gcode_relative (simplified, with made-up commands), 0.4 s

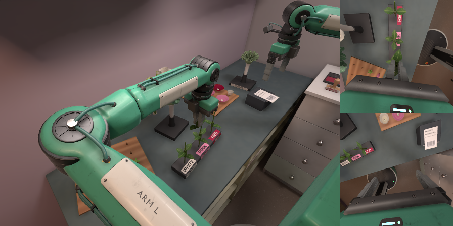R 450 -363 336, 0 0 -100, 0 -100 0, 110. L 502 -8 235, 0 0 -100, -99 -11 0, 10. Base. Camera 177 345 687, 62 -43 -65, -59 -80 -3

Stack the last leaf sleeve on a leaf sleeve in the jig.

T2 G91 G1 X15.2 Y-92.0 Z-7.4 A-0.1 B0.1 C3.9 S7.4
